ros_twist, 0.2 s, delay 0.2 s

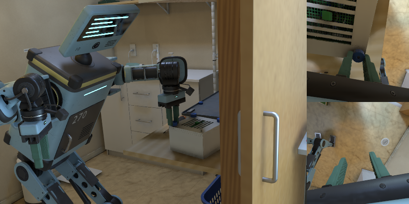R 290 -473 172, 0 0 -100, 39 -92 0, 50. L 490 52 121, 0 0 -100, -40 -92 0, 24. Base. Camera 939 -1121 542, -40 88 -26, 92 39 -7

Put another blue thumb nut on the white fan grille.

right_twist: {linear: {x: 0.000, y: 0.000, z: 0.000}, angular: {x: 0.00, y: 0.00, z: 0.00}}
right_gripper: {position: 0.050}
left_twist: {linear: {x: 0.002, y: 0.002, z: 0.000}, angular: {x: 0.00, y: -0.03, z: -0.66}}
left_gripper: {position: 0.000}
cmd_vel: {linear: {x: 0.000, y: 0.000}, angular: {z: 0.00}}
